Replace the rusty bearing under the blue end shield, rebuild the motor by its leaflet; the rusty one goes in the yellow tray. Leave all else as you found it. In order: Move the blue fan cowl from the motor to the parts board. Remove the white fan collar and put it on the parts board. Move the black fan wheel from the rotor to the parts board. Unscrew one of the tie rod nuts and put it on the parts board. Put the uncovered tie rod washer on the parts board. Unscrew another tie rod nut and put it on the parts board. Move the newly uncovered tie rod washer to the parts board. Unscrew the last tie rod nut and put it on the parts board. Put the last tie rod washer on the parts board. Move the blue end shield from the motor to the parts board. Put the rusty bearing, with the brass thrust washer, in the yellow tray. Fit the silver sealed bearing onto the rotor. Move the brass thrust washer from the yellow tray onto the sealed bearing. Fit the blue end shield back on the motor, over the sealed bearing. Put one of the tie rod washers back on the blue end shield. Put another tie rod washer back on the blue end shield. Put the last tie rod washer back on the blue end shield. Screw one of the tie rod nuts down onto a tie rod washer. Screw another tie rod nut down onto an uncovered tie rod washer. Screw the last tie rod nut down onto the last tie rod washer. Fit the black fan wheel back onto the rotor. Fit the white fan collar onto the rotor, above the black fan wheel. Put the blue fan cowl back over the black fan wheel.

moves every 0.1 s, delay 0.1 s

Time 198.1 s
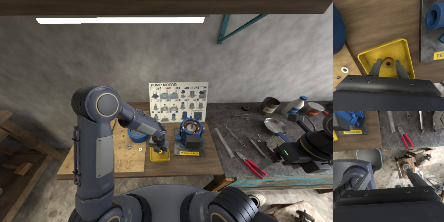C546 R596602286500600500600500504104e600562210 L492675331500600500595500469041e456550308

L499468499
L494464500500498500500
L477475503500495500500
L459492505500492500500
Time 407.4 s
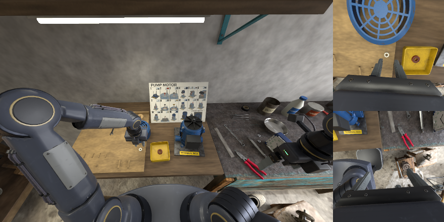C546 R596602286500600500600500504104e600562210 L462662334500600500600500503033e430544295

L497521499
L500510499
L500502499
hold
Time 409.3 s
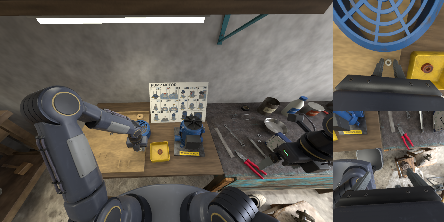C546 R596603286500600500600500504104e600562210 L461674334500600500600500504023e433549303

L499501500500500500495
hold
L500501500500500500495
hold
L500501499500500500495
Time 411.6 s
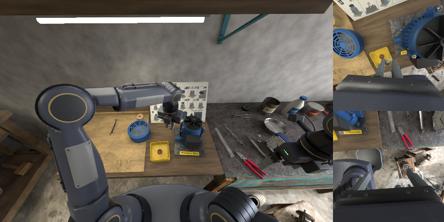C546 R596602286500600500600500504104e600562210 L511624344500600500592500462019e451545301

L544470509500511500500
L546477510501511499500
L544489509501509499500
L538499508500507500500
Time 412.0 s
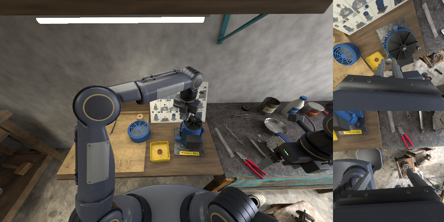C546 R596602286500600500600500504104e600562210 L530612349500600500586500448019e466550306

L524508505500505500500
L510512502
L501509500
hold
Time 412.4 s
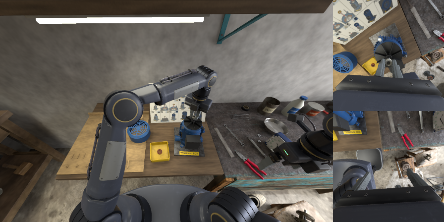C546 R596602286500600500600500504104e600562210 L539616351500600500582500443019e472554308

hold
hold
L499502498
L499504498
L499505499
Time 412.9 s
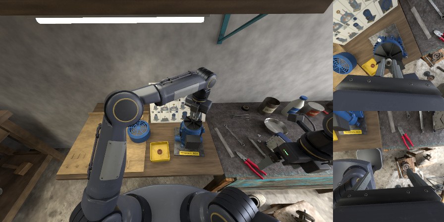C546 R596602286500600500600500504104e600562210 L539617350500600500582500443019e472554308

L499504499
L499502499
L499501499
hold
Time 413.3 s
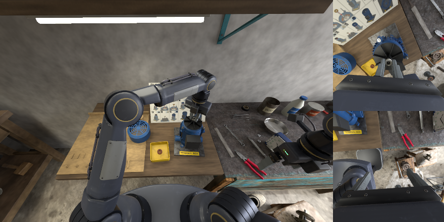C546 R596602286500600500600500504104e600562210 L539618351500600500582500443019e472555309

hold
L499501499
L499504499
hold
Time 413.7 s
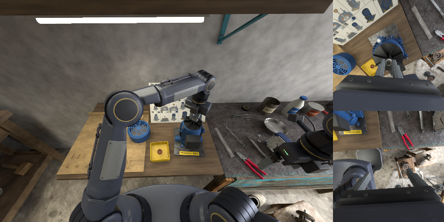C546 R596602286500600500600500504104e600562210 L539619351500600500582500443019e472555309

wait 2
L499504499
L499507499
L499510499
L499512499
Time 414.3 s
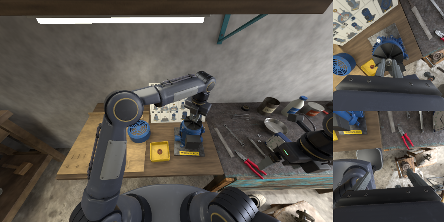C546 R596602286500600500600500504104e600562210 L539620351501600501582500443019e472555309

L498509499
L498505499
L498501499
L499497499
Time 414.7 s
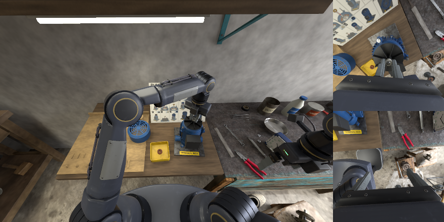C546 R596602286500600500600500504104e600562210 L539620351500600500582500443019e472555309

hold
hold
hold
hold
L499499499500500500514
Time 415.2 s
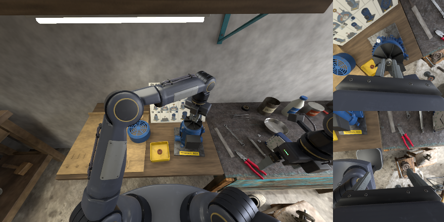C546 R596602286500600500600500504104e600562210 L539620351500600500582500443019e472555309

hold
hold
L498499499
hold
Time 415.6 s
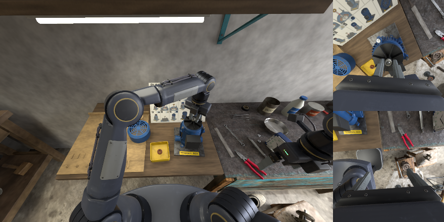C546 R596602286500600500600500504104e600562210 L539620351500600500582500443033e472555309

hold
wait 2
R490501505500497500506 L499489499
R479503512500493500500 L496480499500501500540
R466505520500488500500 L481479501501504500540e484493498
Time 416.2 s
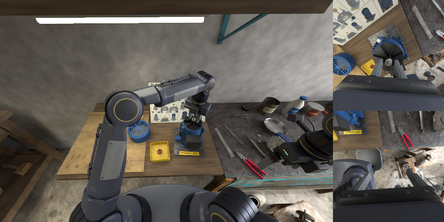C546 R593603287500600500600500506104e600561212 L538617351500600500582500443033e472554308

R458506525500485500500 L463487504500509500540
R454507529500483500500 L451497506500512500540
R453507529501483500500 L448506506500513500540
R453507529501483500500 L448513505500513500540
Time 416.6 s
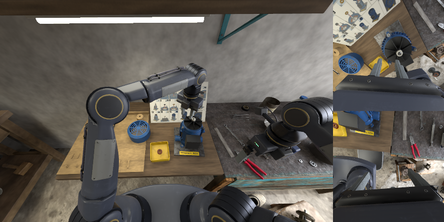C546 R577606298500600499596500528110e600552226 L524613352500600500574500433051e458550307

R452507529501482500500 L448517505500513500540
R452508530500482501500 L449519505500514500537
R451507530500482501500 L448519505500514500500
R453507529501483501500 L449518505500513500500
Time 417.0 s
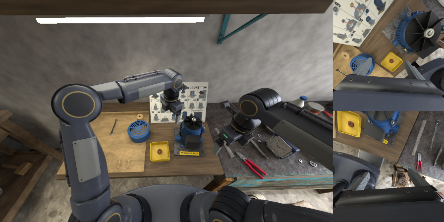C546 R558609310500600499586500551110e592541244 L503621355500600500560500420108e442548304

R452507530501483501500 L448519505500513500500
R453507530501483500500 L449519505500513500500
R452507530501482500500 L450519506500513501500
R452508530501482501500 L450519506500513501500
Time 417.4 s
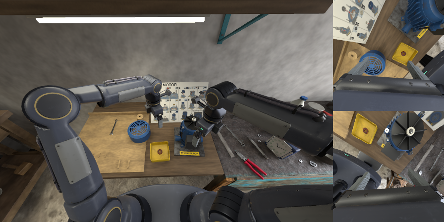C546 R538612323501600499571500570110e577534261 L482629358501600500543500410110e430548301

R454507530501483501500 L450519505500513500500e473506495
R453507530501483501500e456498536 L449519505500514500500e473507495
R453507530501483500500 L450519505500514500500e476508495
R454507530501483500500 L451518505500513500500e478508495
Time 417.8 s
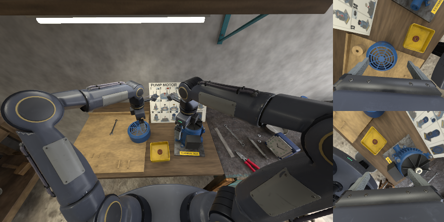C546 R519616335500600500552500585110e560533276 L461637360501600500525500403110e420551298

R454508530500482501500 L450519505500513500500
R454507530500483501500 L456517505501512500500
R454507530501483501500 L463517504501510501500
R454507530501483500500 L478515502500506501500
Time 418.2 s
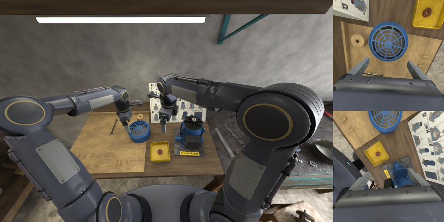C546 R500619348500600499529501596110e544538290 L442645362501600500507500400110e412554297

R455509530501482500500 L491514500
R457513529501483501500 L498508500
R461520526500485501500
R472533519500489501500 L502499499501500500500
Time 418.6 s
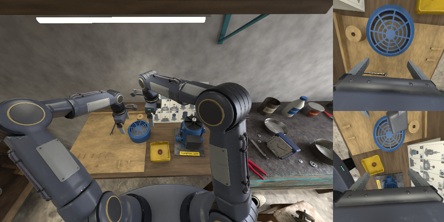C546 R481624360500600500505500600110e529549304 L438650363500600500503500400110e411556298

R483545511501493501500 L502499499
R493547505
R499542501
R502532499
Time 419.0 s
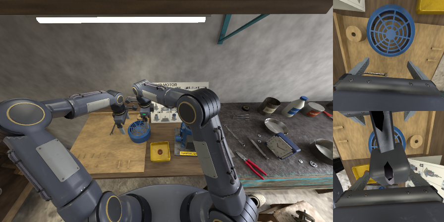C546 R474642364500600500496500600110e524557310 L438650363500600500503500400110e411556297

R502521499
R501510499
R501503499500500500500
hold
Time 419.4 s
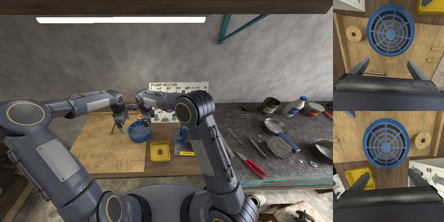C546 R474650364500600500496500600110e523558311 L438650363500600500503500400110e411556297

hold
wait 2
R503499498 L502499499
R504499498 L503499499
hold
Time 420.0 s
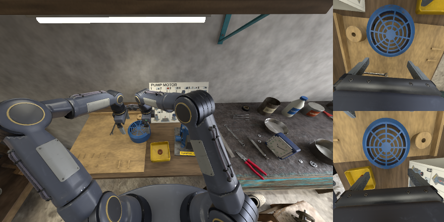C546 R475650364500600500496500600110e523558311 L438650363500600500503500400110e412556298

hold
hold
R501508499 L501508499
R501518499 L502518499
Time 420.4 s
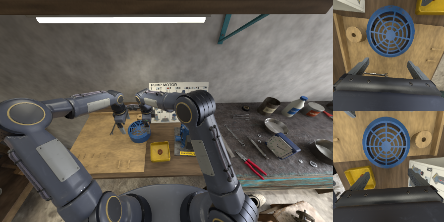C546 R475651364500600500496500600110e523558312 L438651363500600500503500400110e411556298

R502528499 L502527500
R502530500 L502530500
R503529499 L502529500
R502526499 L502526499
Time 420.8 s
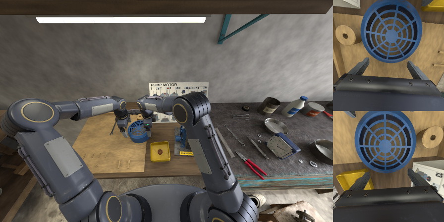C546 R475663364500600500496500600110e521563315 L439663363500600500503500400110e411561303

R501519499 L502519499
R501513499 L502512499
R501506499 L501506499
hold
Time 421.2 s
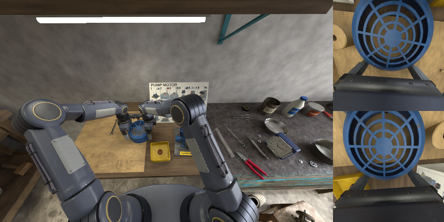C546 R475669364500600500496500600110e520566317 L439669363500600500503500400110e411564306

hold
R501499499500500500460 L501499499500500500460
R501499499500500500460 L501499499500500500460
R501499499500500500460 L501499499500500500460
hold
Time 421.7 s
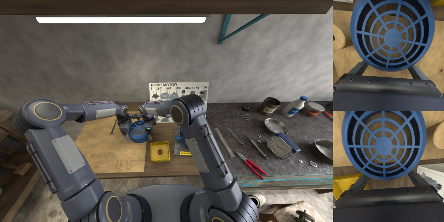C546 R475669364500600500496500600099e520566317 L439669363500600500503500400109e411564306

R501499499500500500467
L501499499500500500472
hold
hold
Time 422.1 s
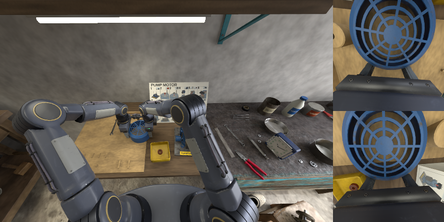C546 R476669364500600500496500600070e520566317 L438669363500600500504500400071e411564306

hold
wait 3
R498489499 L505488499
R499478499e500490492 L506477499
R504466498e506483489 L511466498
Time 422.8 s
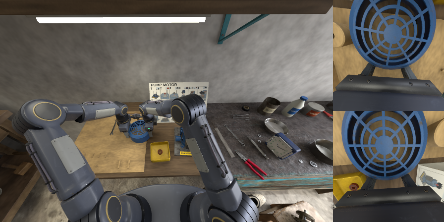C546 R477667364500600499496501600067e521564315 L438667363500600500504500400067e411562304

R510461496 L517461497
R519457496 L527457496500501500500
R527455495 L534455495
R531455493 L539455494e512486492
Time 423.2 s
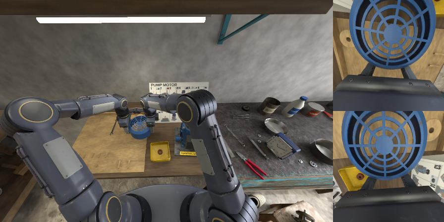C546 R483652363500600500496500600067e529554310 L445652362499600500504500400067e415555299

R532456493 L539456493
R532455493 L539455493
R532456493 L540456493
R532456493 L540456494
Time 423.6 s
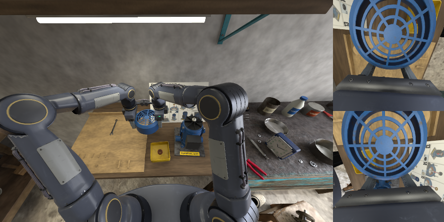C546 R497634361500600500496500600067e542544302 L458634360499600500504500400067e420550297

R533456493 L540456493
R534458492 L541458493
R536462492500500500500 L543462492
R541467492 L548467492
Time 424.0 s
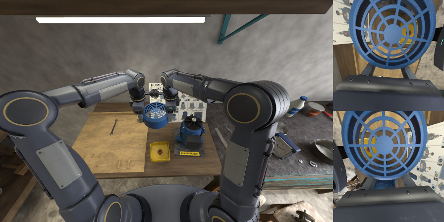C546 R511618359500600500497500600066e553538293 L473618358499600500504500400067e427547297

R544474491 L552474491
R548483490 L555482490
R551489489 L558489489
R551494489 L558494489
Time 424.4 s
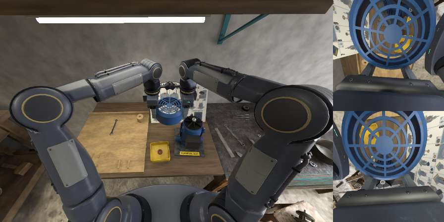C546 R531609356500600500497500600066e565536284 L492609355499600500504500400067e438547301

R551497490 L558497490
R548500490 L555500490e535510516
R542504491 L549504491
R528513493 L535513493
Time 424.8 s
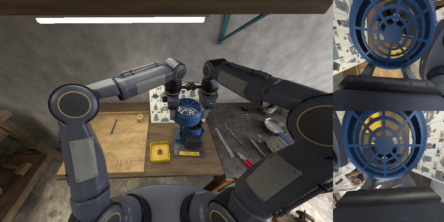C546 R552608352500600500497500600066e572535277 L514608351499600499504499400067e451550307

R514522496 L521522496
R502523498 L509523497
R497518498 L504518498
R495509498 L502509498
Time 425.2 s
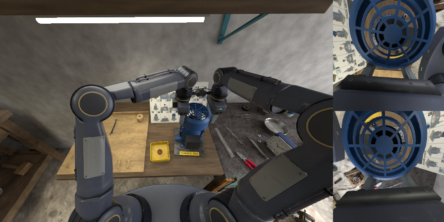C546 R559617351500600500497500600066e573535277 L521617350499600499503500400067e454552310

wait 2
R496498499
R496499499
R495502499 L502502498
R495507499 L502506498
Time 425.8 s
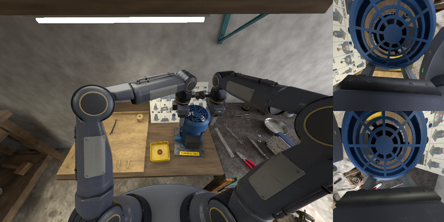C546 R559619351500600500497500600066e573535278 L520619350499600500503500400067e454552310

R495509499 L502509498
R495510499 L502510499
R496510499 L503510498
R496510499 L503510498
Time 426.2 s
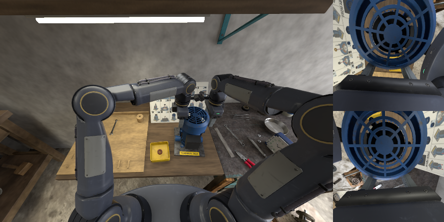C546 R558623351500600500497500600066e573536279 L520623350499600500503500400067e454553311

R496510499 L503509498
R496508499e494500505 L503508498
R496504499
R495501499
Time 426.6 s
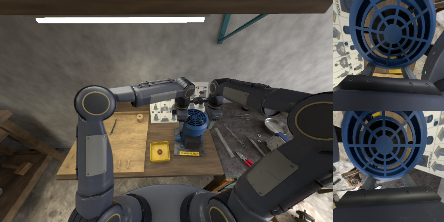C546 R558627351500600500497500600066e571536281 L520627350499600499503499400067e454554311

R496499499 L503499499
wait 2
R496500499 L503499499
R496501499500500500538 L503500499501500499537
hold
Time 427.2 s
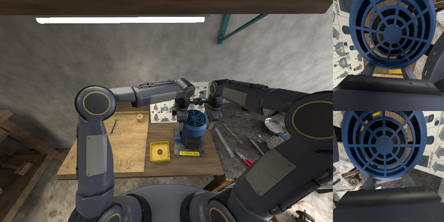C546 R558627351500600500497500600066e571536281 L520628350500600500503500400067e454554312

L503500499
hold
hold
hold
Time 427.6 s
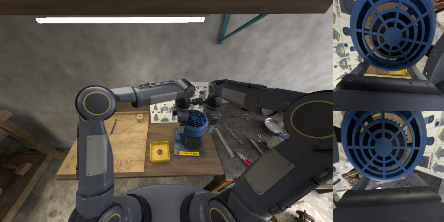C546 R557628351500600500497500600104e571536281 L521628350500600500503500400104e454554312

R499497499 L499497498
R499489499 L499489498
R499478499 L499478499
R500463498 L499468499
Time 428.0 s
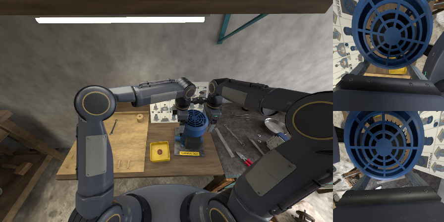C546 R557624351500600500497500600104e572535279 L521624350500600500503500400104e454553310

R502455494500503500506 L501463499500499500460
R509459482500511500500 L506467499500491500460
R518470469500520500500 L513475499500481500460
R524482459500527500500 L520486499500470500500
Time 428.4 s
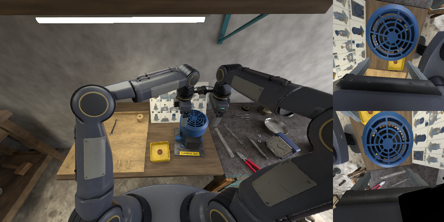C546 R561608345500600500512500599110e576534268 L524611350500600500517500401100e458551308

R526492454500530500500 L526495500500462500460
R526496453500531500500 L529499500500458500460e531508502
R527496452499532500500 L528500500500458500460
R526496453499532500500 L522504500500466500460
